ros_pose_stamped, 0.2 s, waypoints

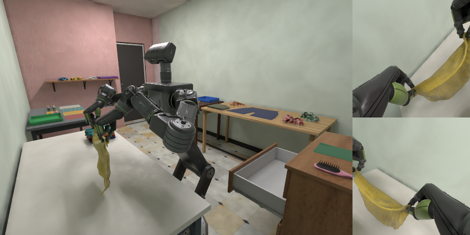R 416 -101 1090, 8 30 -95, 98 15 13, 0, tips 15 41 125, 16 55 126, 6 45 63, -10 43 56, -22 42 51. L 417 129 1092, 15 0 -99, -96 23 -14, 0, tips 15 -42 122, 17 -57 124, 6 -45 63, -10 -43 56, -22 -42 51. Base. Camera 566 848 1370, -56 -78 -27, -81 59 -2
right_pose: {position: {x: 0.4157, y: -0.1014, z: 1.0899}, orientation: {x: -0.637, y: -0.755, z: -0.142, w: 0.065}}
right_gripper: {position: 0.0000}
right_thumb: {thumb_x: 0.0151, thumb_y: 0.0412, thumb_z: 0.1250}
right_index: {index_x: 0.0161, index_y: 0.0546, index_z: 0.1264}
right_middle: {middle_x: 0.0062, middle_y: 0.0451, middle_z: 0.0627}
right_ring: {ring_x: -0.0101, ring_y: 0.0427, ring_z: 0.0560}
right_little: {little_x: -0.0218, little_y: 0.0416, little_z: 0.0510}
left_pose: {position: {x: 0.4169, y: 0.1287, z: 1.0916}, orientation: {x: -0.620, y: 0.781, z: -0.045, w: 0.057}}
left_gripper: {position: 0.0000}
left_thumb: {thumb_x: 0.0146, thumb_y: -0.0418, thumb_z: 0.1224}
left_index: {index_x: 0.0165, index_y: -0.0573, index_z: 0.1243}
left_middle: {middle_x: 0.0064, middle_y: -0.0446, middle_z: 0.0628}
left_ring: {ring_x: -0.0100, ring_y: -0.0428, ring_z: 0.0558}
left_little: {little_x: -0.0219, little_y: -0.0417, little_z: 0.0511}
base: {forward: 0.0000, left: 0.0000, turn_left: 0.000}

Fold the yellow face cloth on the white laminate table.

right_pose: {position: {x: 0.4146, y: -0.1036, z: 1.0800}, orientation: {x: -0.642, y: -0.752, z: -0.121, w: 0.092}}
right_thumb: {thumb_x: 0.0199, thumb_y: 0.0808, thumb_z: 0.1016}
right_index: {index_x: 0.0250, index_y: 0.0132, index_z: 0.1007}
right_middle: {middle_x: 0.0062, middle_y: 0.0443, middle_z: 0.0633}
right_ring: {ring_x: -0.0102, ring_y: 0.0428, ring_z: 0.0558}
right_little: {little_x: -0.0214, little_y: 0.0416, little_z: 0.0510}
left_pose: {position: {x: 0.4161, y: 0.1305, z: 1.0815}, orientation: {x: -0.621, y: 0.783, z: -0.022, w: 0.026}}
left_thumb: {thumb_x: 0.0197, thumb_y: -0.0739, thumb_z: 0.1044}
left_index: {index_x: 0.0226, index_y: -0.0250, index_z: 0.1058}
left_middle: {middle_x: 0.0064, middle_y: -0.0446, middle_z: 0.0632}
left_ring: {ring_x: -0.0101, ring_y: -0.0430, ring_z: 0.0555}
left_little: {little_x: -0.0211, little_y: -0.0414, little_z: 0.0513}
base: {forward: -0.0001, left: -0.0002, turn_left: 0.000}
